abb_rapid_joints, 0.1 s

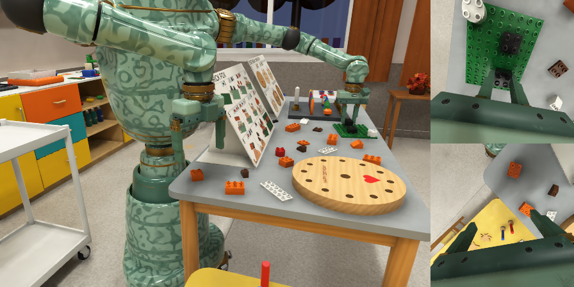R joints 108 39 -112 115 -117 85 -130, 446 -163 865, 0 0 -100, 0 100 0, 110. L joints 77 73 -90 62 -108 80 -86, 448 615 778, -1 0 -100, -78 -62 1, 30. Torso joints 265. Base. Camera 924 -548 1110, -70 63 -35, 67 74 -1
T_ROB_R: MoveAbsJ [107.9,39.3,-112.0,114.6,-117.0,85.5,-130.2], vmax, fine, tool0;
T_ROB_R: g_MoveTo 110.0;
T_ROB_L: MoveAbsJ [77.2,73.2,-89.8,62.2,-108.1,79.9,-86.4], vmax, fine, tool0;
T_ROB_L: g_MoveTo 30.3;
Set_torso [264.9];
Set_base [0.0,0.0,0.0];

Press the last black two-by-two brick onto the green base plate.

T_ROB_L: MoveAbsJ [76.3,72.7,-89.7,61.7,-107.4,78.8,-86.1], vmax, fine, tool0;
T_ROB_L: g_MoveTo 0.3;
Set_base [0.1,0.1,0.0];
